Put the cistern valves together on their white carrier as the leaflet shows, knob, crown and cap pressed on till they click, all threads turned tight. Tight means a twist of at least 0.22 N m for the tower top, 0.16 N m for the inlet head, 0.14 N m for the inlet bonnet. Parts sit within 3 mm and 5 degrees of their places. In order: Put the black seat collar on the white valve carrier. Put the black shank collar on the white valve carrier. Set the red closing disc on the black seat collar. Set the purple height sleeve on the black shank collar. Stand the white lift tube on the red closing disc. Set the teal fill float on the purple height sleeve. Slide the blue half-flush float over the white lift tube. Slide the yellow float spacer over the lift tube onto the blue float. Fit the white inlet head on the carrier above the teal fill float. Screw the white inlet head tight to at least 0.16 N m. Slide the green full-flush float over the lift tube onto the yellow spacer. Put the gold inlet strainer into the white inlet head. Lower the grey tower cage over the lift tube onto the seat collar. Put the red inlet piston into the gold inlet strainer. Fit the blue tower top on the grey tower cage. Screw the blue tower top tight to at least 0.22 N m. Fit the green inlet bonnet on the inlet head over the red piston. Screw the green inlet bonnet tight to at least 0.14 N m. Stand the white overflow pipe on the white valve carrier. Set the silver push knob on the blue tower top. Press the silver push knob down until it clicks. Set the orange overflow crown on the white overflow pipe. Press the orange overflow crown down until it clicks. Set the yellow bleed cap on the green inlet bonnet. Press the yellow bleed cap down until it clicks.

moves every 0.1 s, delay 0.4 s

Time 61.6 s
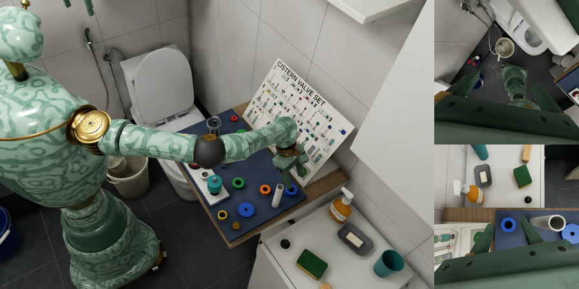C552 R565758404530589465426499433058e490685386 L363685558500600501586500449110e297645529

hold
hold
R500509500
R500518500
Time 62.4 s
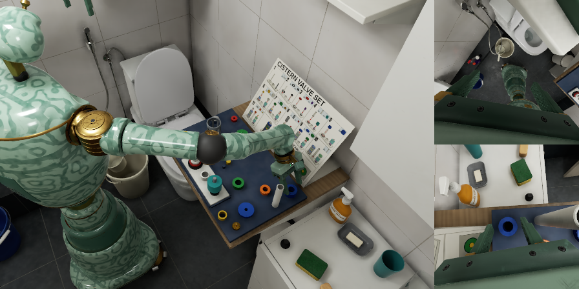C552 R565767404530588463423499436058e491689393 L363685558500600501586500449110e297644529

hold
R499499499500500500482
hold
R500499500
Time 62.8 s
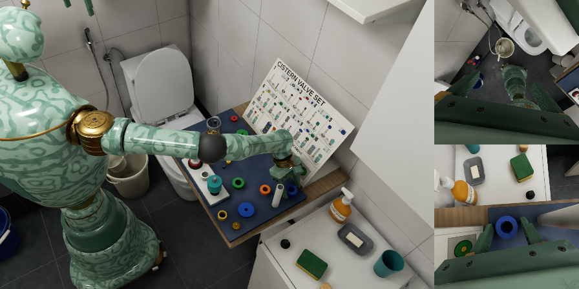C552 R565773404530588463423499436058e491692396 L363685558500600501586500449110e297645529

R500500500500500500495
R500498500
R500492500500500500495
R498484500
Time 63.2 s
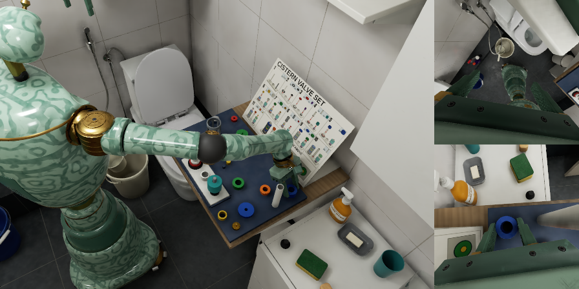C552 R565773404530588463423499436043e491692395 L363685558500600501586500449110e297644529

R490477502500502500500
R481473506500505500500e498489479
R470471509500507500500
R461472512500508500500
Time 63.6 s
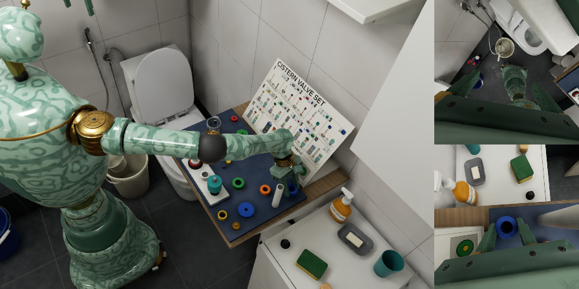C552 R565771404530588463423499436043e491692395 L363685558500600501586500449110e297645529

R455474515500508500500
R453476515499508501500
R451477515499508501500
R451479515500509501500
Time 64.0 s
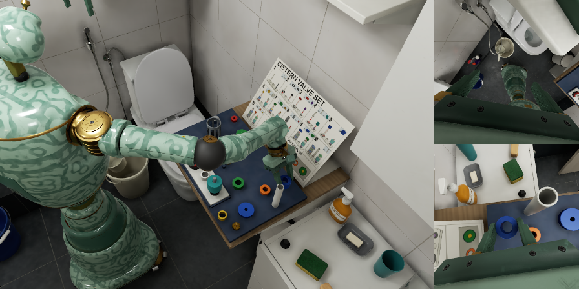C552 R556761408528588461419500441043e490687386 L363685558500600501586500449110e297645529

R451481516500509501500
R450481516500509501500
R449482516499508501500
R450483516499508501500
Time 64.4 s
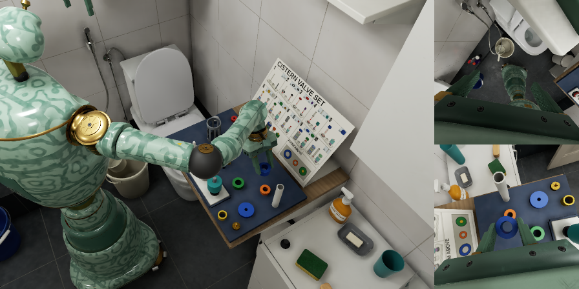C552 R536751415524588459413500451043e488685378 L363685558500600501586500449110e297645529

R450484516500508501500
R449484516500509501500e503489513 Le500500500
R449486516500509501500
R448487516499509501500
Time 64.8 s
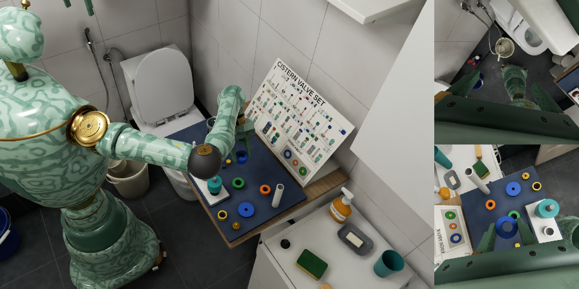C552 R519744421519588457408500460043e488684377 L363685558500600501586500449110e297645529

R450490515499508502500
R453492515500507501500
R464498511500506501500
R475503507500504501500
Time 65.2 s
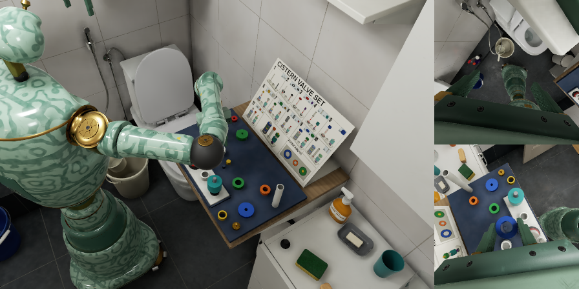C552 R495737430513588455404501473043e489680382 L363685558500600501586500449110e297645529

R487503504500503501500
hold
R499500500
hold
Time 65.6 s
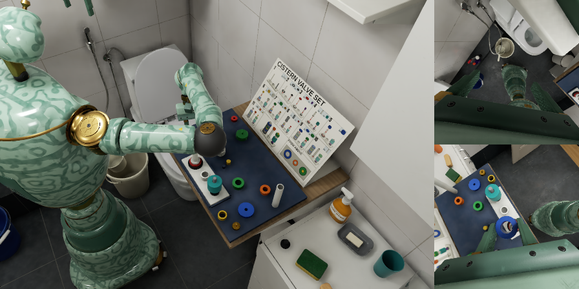C552 R479735435509588453402500482043e491678391 L363685558500600501586500449110e297645529

hold
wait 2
R500500500
hold
hold
